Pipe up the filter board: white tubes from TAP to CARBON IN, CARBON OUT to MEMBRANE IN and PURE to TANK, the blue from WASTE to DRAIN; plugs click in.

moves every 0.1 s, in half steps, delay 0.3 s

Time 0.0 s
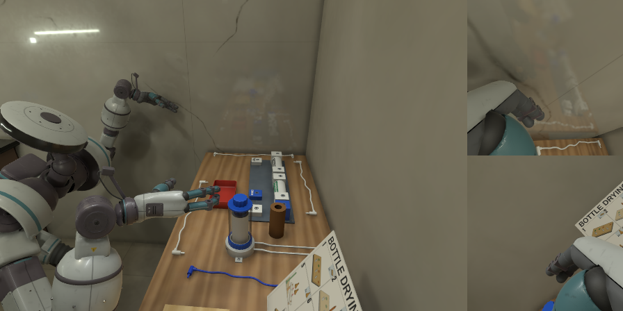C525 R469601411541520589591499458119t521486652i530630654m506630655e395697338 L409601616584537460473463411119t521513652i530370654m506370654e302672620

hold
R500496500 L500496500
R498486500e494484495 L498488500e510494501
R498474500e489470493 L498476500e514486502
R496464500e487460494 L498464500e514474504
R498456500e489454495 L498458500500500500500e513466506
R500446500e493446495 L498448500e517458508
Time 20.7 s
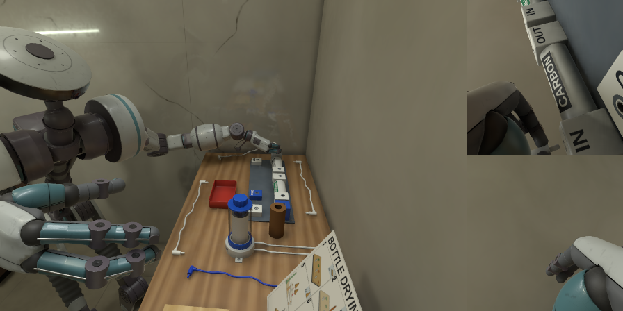C525 R463551320582520554555499417119t521486652i530630654m506630655e354645300 L561655591587535534462504592000t524457634i527430637m508444578e394644585

L500510500
L500510500t502488494
L500508500
Lt502486494i503514492
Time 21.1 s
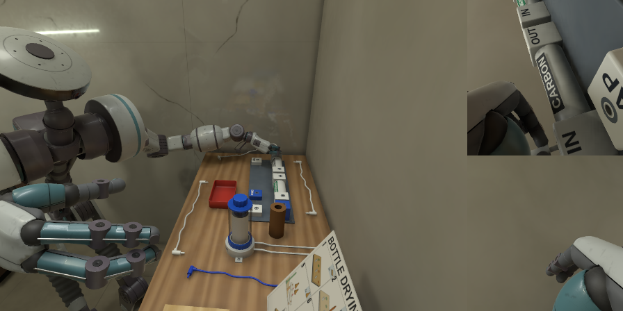C525 R463551320582520554555499417119t521486652i530630654m506630655e354645300 L561657591587535534462505592000t523458634i527430637m508444578e394646584

L502504498t502484493i503516491
Lt502482491i503517489
Lt502481490i502519488
Lt503479488i501520486
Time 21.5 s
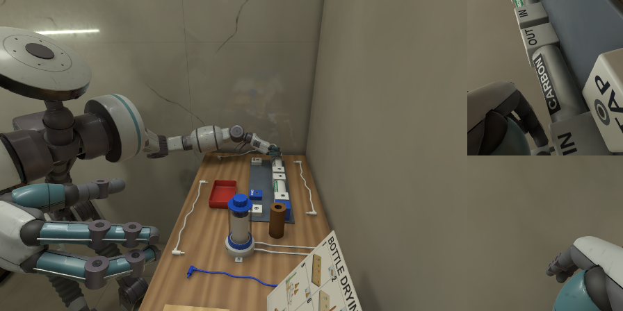C525 R463551320582520554555499416119t521486652i530630654m506630655e354645300 L561658591587535534462505592000t523457634i528430637m508444578e394646584

Lt504478488i502521486
Li504522485
hold
hold
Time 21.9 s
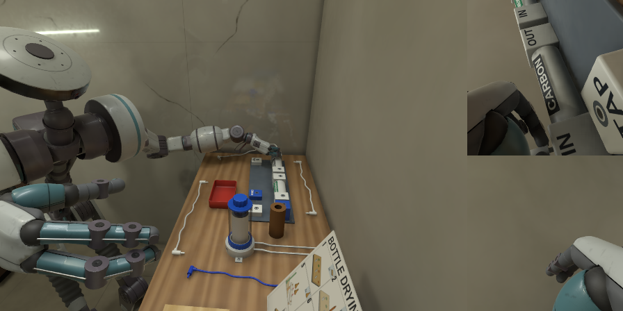C525 R463551320582520554555499417119t521486652i530630654m506630655e354645300 L561659591587535534462505592000t522457634i527430637m508444578e394647584

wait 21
L502502498
L504506498
L502508498
L500508500
hold
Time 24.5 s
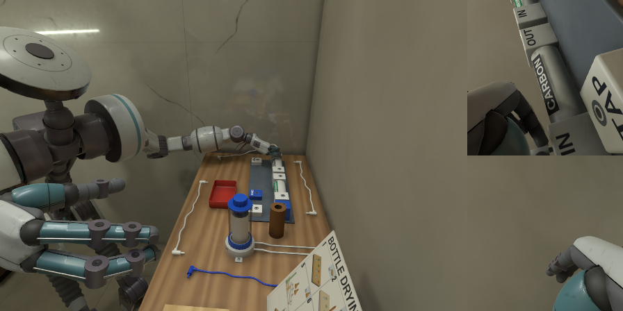C525 R463551320582520554555499417119t521486652i530630654m506630655e354645300 L561659591587535534462504592000t522457634i527431637m508444578e394647584

L502506498
hold
hold
hold
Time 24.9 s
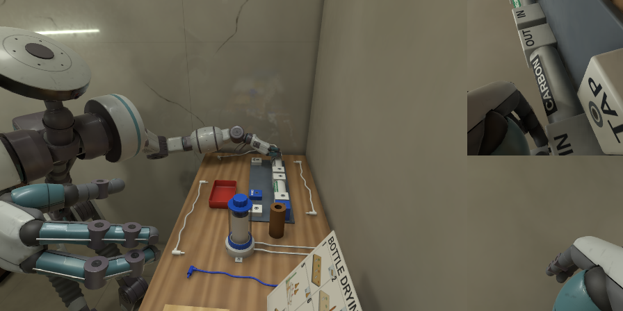C525 R463551320582520554555499416119t521486652i530630654m506630655e354645300 L561660591587535534462504592000t522457634i527431637m508444578e394647583

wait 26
L502500498t504484492i503516490
L500498498t501495498i501505498
L489494495t499500500i499500500
L477486491t499501500i498499500
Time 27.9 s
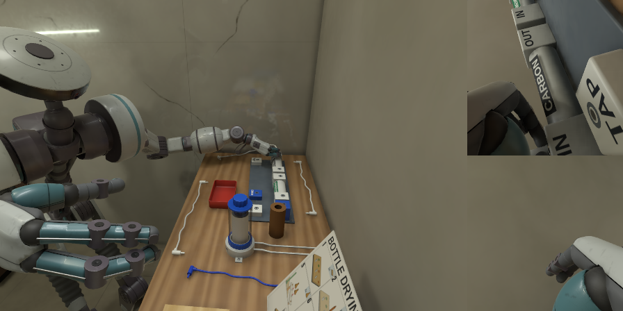C525 R463551320582520554555499417119t521486652i530630654m506630655e354645300 L561660591587535534462504592000t522457634i527431637m508444578e394647583

L480464496i499499499
L490450503t500501499i500498499m500500501e490468519
L500454514t501504499i499493499m500501506
L507470523t501507499i499491499m500500507
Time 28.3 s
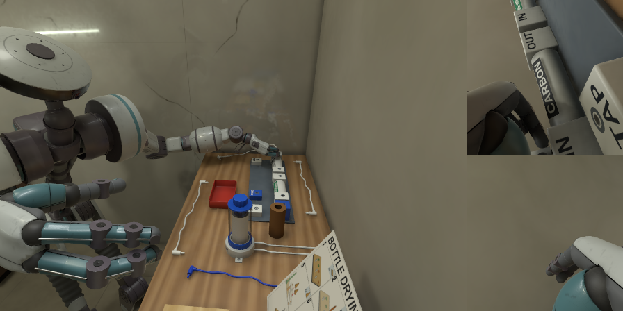C525 R463551320582520554555499416119t521486652i530630654m506630655e354645300 L559659590587535534462504592001t522458634i527430638m508444578e392647583

L509490523t501506500m500500507
L508506517t501503500m500500507
L503516510t501499500m500501506
L502520504m500501505
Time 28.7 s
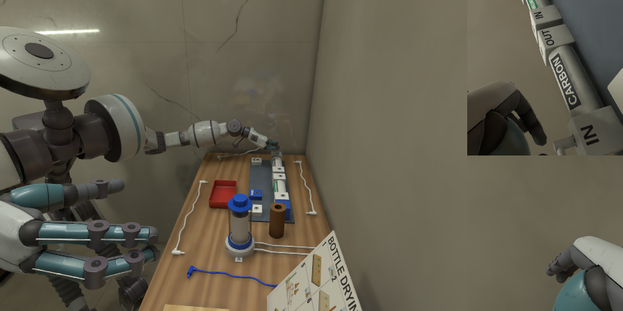C525 R463551320582520554555499417119t521486652i530630654m506630655e353645300 L558650593587535534462504592007t523462633i526424636m508445583e391642587

L500520502m500500502
L502520500m500500502
L502526502
L502530502i500501499
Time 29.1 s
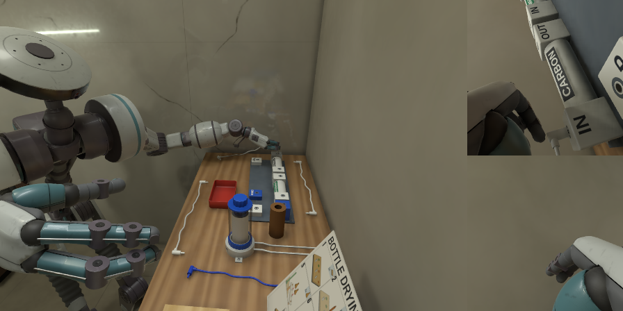C525 R463551320582520554555499417119t521486652i530630654m506630655e353644300 L559652596587535534462504592011t524464633i526420636m508445591e393644585

hold
L502530502
hold
hold
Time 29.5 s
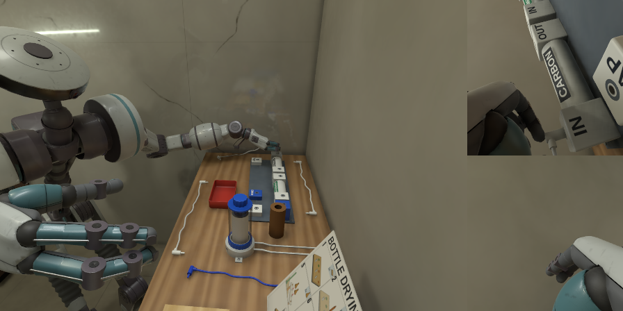C525 R462551320582520554555499417119t521486652i530630654m506630655e353644300 L559653596588534534462506592010t524463633i526420635m508445593e394646584

L496478500502498502500t500502500i500499500e490470519
L486430496500498504500e480450530
L449412490497492508500e450438533
L403436483492486517500e412430528
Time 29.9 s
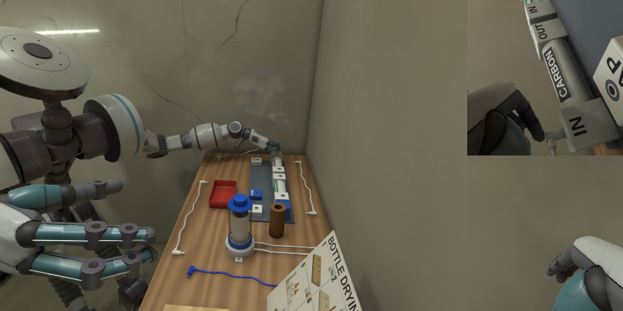C525 R462551320582520554555499416119t521486652i530630654m506630655e353645300 L559653596588534534462506592010t524463633i526419635m508445593e394646584

L377458480490482521500
L379468480490482521500
L399480486490486519500
L425484489492490515500
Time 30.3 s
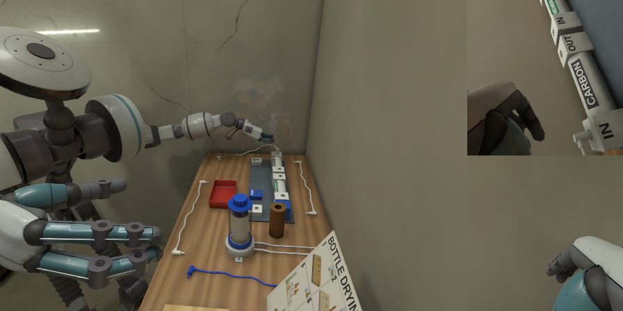C525 R463551320582520554555499417119t521486652i530630654m506630655e354645300 L545639594581543539454506589013t524465633i526419635m508445593e383634590

L458492493495494509500
hold
hold
L502502502
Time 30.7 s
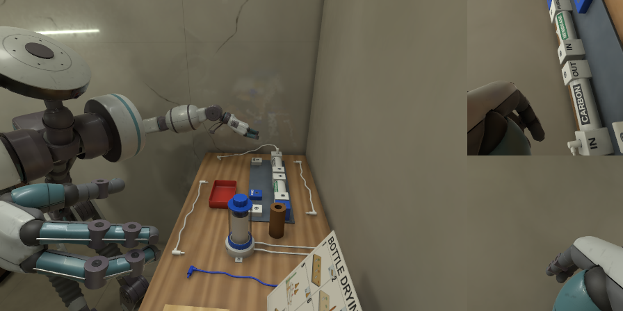C525 R463551320582520554555499417119t521486652i530630654m506630655e353644300 L525635591571555543445505583013t524465633i526419635m508445593e364623591

hold
B497497504
B493491510
B489483517
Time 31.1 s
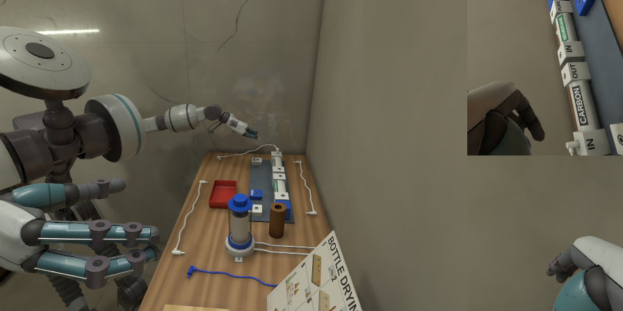C525 R463551320582520554555499417119t521486652i530630654m506630655e353644300 L524636591570556543445505583013t524465633i526419635m508445593e363623591

B484477523
B481472528
B478468532
B476465535
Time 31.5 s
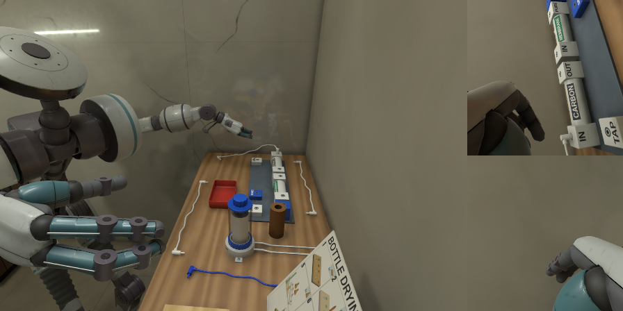C525 R463551323580521556558499418119t521486652i530630654m506630655e353644299 L515636595569556546442505581013t524465633i526419635m508445593e355623590

B475464537
B476464537
B477465536
B479468533
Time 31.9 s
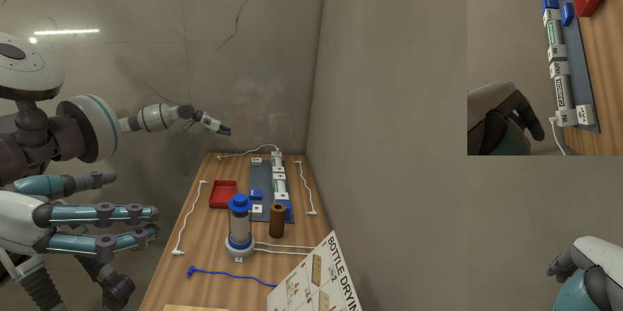C525 R458551329574520564565499424119t521486652i530630654m506630655e352644295 L484636605564556552434505575013t524465633i526419635m508445593e328623585

B481473528
B485478522
B489484516
B493491510
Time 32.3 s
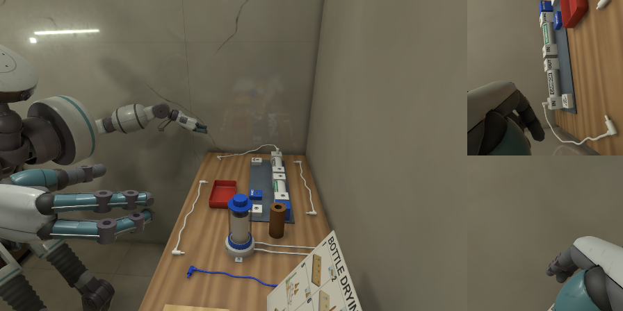C525 R454551334567520571573499431119t521486652i530630654m506630655e352644290 L451635612559556559427505568013t524465633i526419635m508445593e297623576

hold
hold
hold
hold
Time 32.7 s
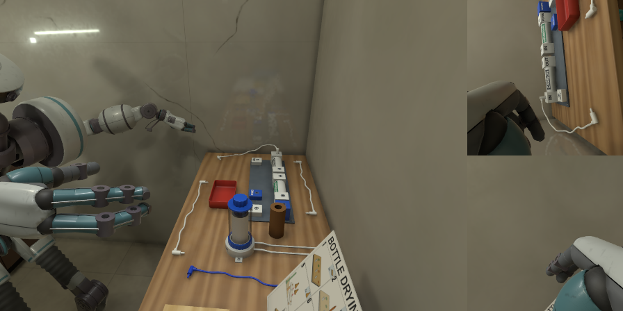C525 R451551337564520574576499435119t521486652i530630654m506630655e352644288 L437635614556556561424505565013t524465633i526419635m508445593e283623570

hold
L531500489487490505500
L569506482475478511500
L597508477468470516500
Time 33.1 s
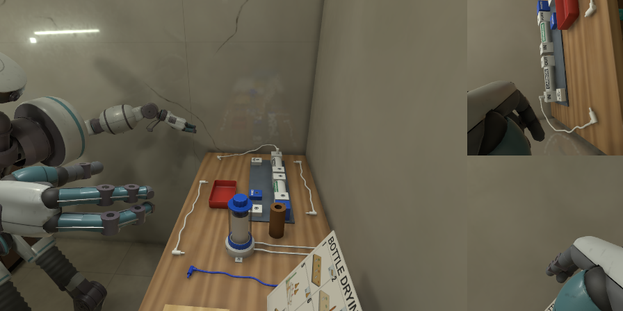C525 R452551337564520574576499435119t521486652i530630654m506630655e352644288 L438636614556556561424505565013t524465633i526419635m508445593e283623571

L603510476464466518500
L604508474462464518500
L599508475462466518500
L591512480462466516500
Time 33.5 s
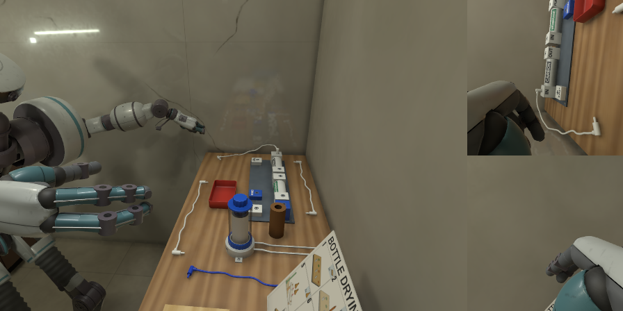C525 R452551337564520574576499435119t521486652i530630654m506630655e352644288 L452638610541571557414509551013t524465633i526419635m508445593e295620579

L580518487460466514500
L563524493460466512500
L546528501459466509500
L523534509459466503500
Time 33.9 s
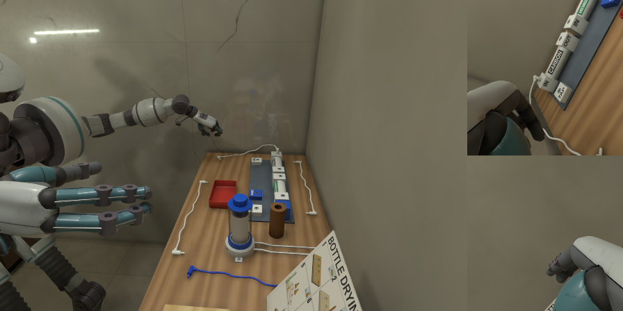C525 R452551337564520574576499434119t521486652i530630654m506630655e352644288 L471641605518589542403508525013t524465633i526419635m508445593e323617589

L506540517458466499500
L489546525458466497500
L477550530458466495500
L471556529458466495500
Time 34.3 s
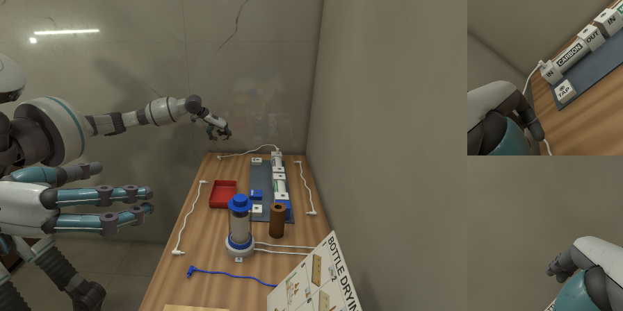C525 R452551337564520574576499435119t521486652i530630654m506630655e352644288 L478648605505599516400505498013t524465633i526419635m508445593e338616591

L473554527458466493500e472540483
L477554524464470494500
L482552518471476493500
L491534509485486494500
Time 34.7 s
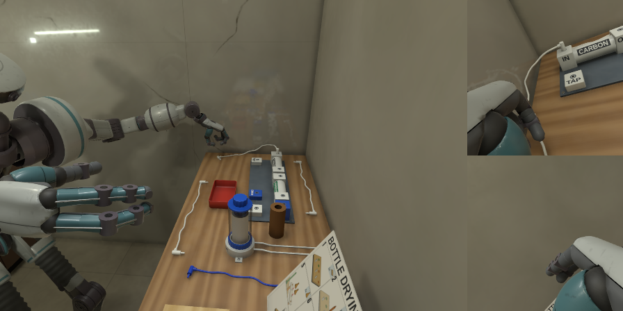C525 R452551337564520574576499435119t521486652i530630654m506630655e352644288 L474659609507599486404503471013t524465633i526419635m508445593e336624588

L498512504494494497500
hold
hold
L513514493502504502500
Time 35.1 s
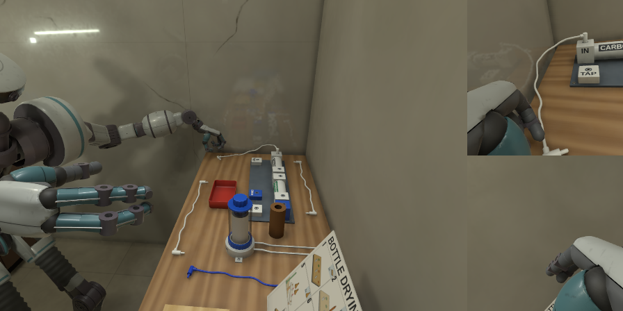C525 R452551337564520574576499435119t521486652i530630654m506630655e352644288 L471667612514594470410500457013t524465633i526419635m508445593e331631584

L525526489502506502500
L525532491
L515530496
L504524498
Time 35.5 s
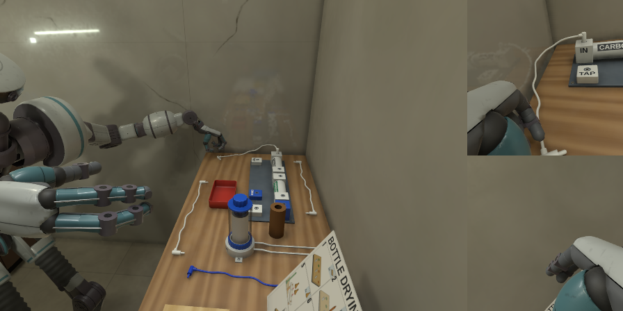C525 R452551337564520574576499435119t521486652i530630654m506630655e352644288 L473669611513595470409500459013t524465633i526419635m508445593e332631584

L500520500
L500520502
L500522500
L500522500
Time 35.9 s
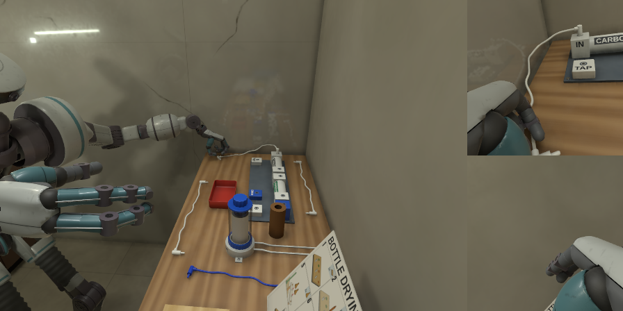C525 R452551337564520574576499435119t521486652i530630654m506630655e352644288 L476674610513595470409500459013t524465633i526419635m508445593e336632584

L500520500
L500512500
hold
hold
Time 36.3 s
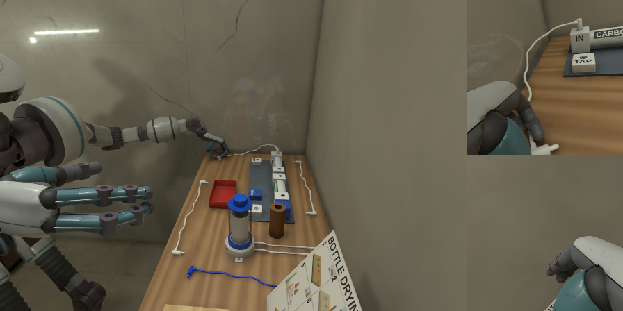C525 R452551337564520574576499435119t521486652i530630654m506630655e352644288 L476679610513595470409500459013t524465633i526419635m508445593e336634583

Lt500498500i500501500
Lt500495500i500505500
hold
Li500505500
Li500505500
Lt500499500i500505500
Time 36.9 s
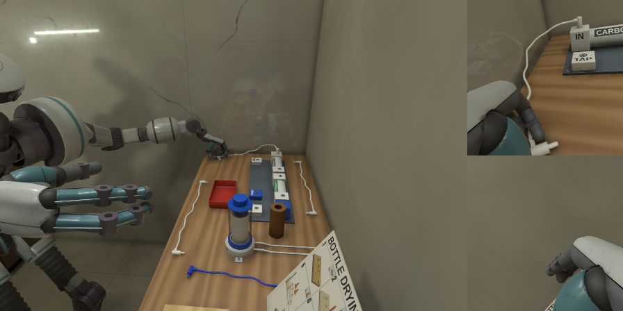C525 R452551337564520574576499435119t521486652i530630654m506630655e352644288 L476680610513595471409500459010t524463633i526420635m508445593e336634583

Lt500498500i501505500
Lt500497500i501505500
Lt501498499i501503499
Lt502490495i502509494m500500497
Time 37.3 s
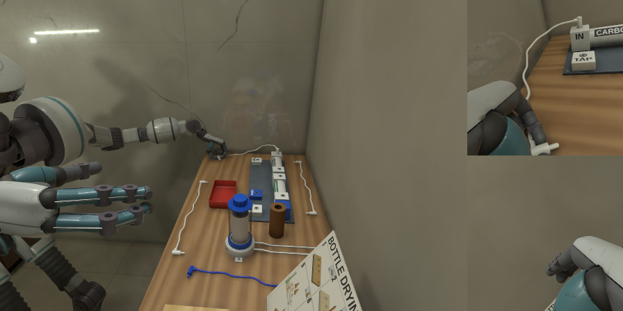C525 R452551337564520574576499435119t521486652i530630654m506630655e352644288 L476680610513595471409500459004t524460633i527426635m509445593e336634583

Lt502483491i503515490m500501496
Lt502479490i503519489
Lm500500496
Lm500500496
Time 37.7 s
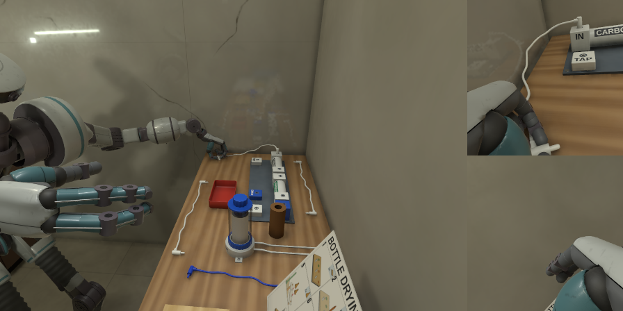C525 R452551337564520574576499435119t521486652i530630654m506630655e352644288 L476680610513595471409500459001t524459633i528429635m509445592e336634583

Li502519489m500500496
Lt504480490m500500496
hold
Lm500500496
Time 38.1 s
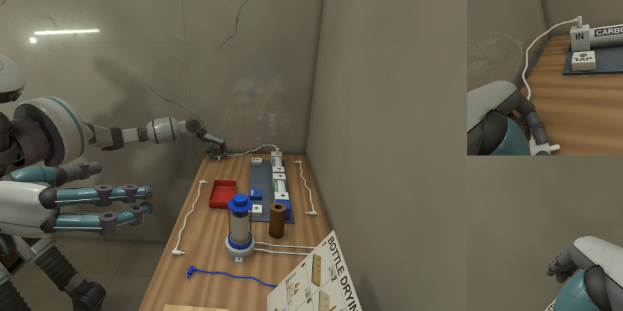C525 R452551337564520574576499435119t521486652i530630654m506630655e352644288 L476680610513595471409500459000t523457633i529430635m509446587e336634583

hold
L500496500502502500500m500499497
L504466498504502500500
L513434493510504503500
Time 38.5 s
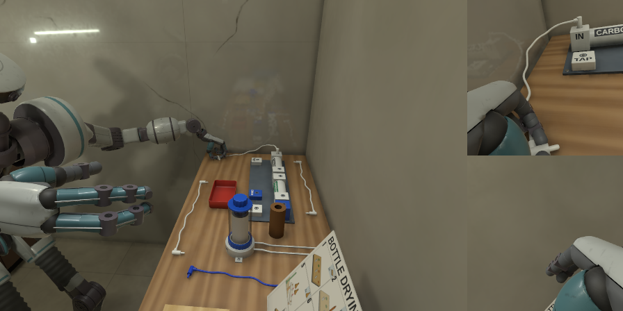C525 R452551337564520574576499435119t521486652i530630654m506630655e352644288 L476680610513595471409500459000t523457633i528430635m509446582e336634583

L534432486526512505500
L555452476540522507500
L567470473545526509500e557434527
L567476473547526509500
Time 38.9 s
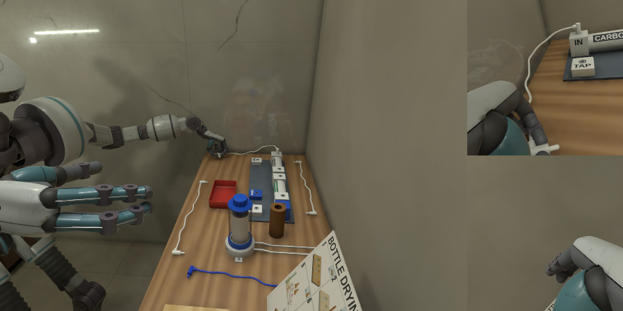C525 R452551337564520574576499435119t521486652i530630654m506630655e352644288 L477673610512596474408501461000t523457633i527430635m509445580e336631584

L565480473547524507500
L563480473548524505500
L563480473548526503500
L566480471548526499500
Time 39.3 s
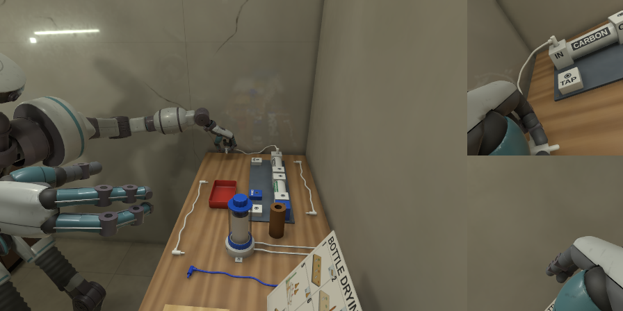C525 R452551337564520574576499435119t521486652i530630654m506630655e352644288 L489666606504600503403504478000t523457633i527430635m509445580e348619590

L565482473547526497500
L563482473547526495500
L561482475545526491500e542466499
L561482475546526487500e536470498
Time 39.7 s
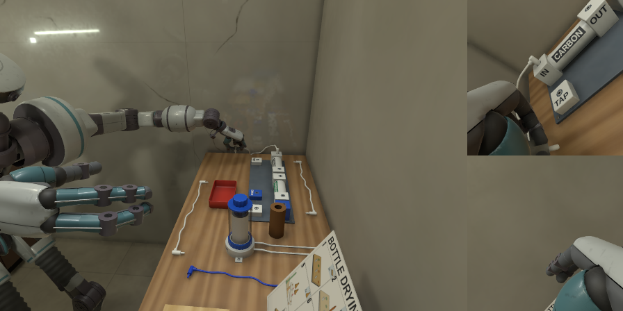C525 R452551337564520574576499435119t521486652i530630654m506630655e352644288 L502661602505593536400506498000t523457633i527430635m509445580e360609591

L561484477546526485500
L563486477544526485500
L561490479544528485500
L557500480544526485500
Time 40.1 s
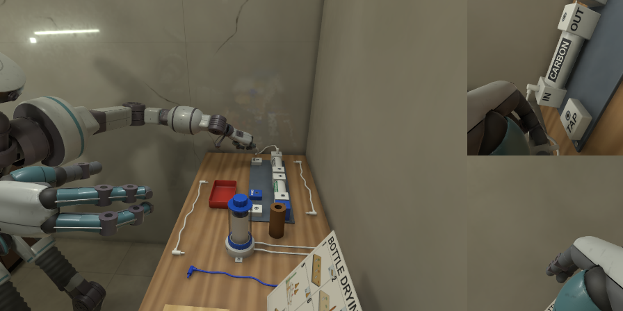C525 R452551337564520574576499435119t521486652i530630654m506630655e352644288 L516657598519575563402508519000t523457633i527430635m509445580e370601591

L538524486536522486500
L521542492525518489500
L506536499513510493500e510496497
hold
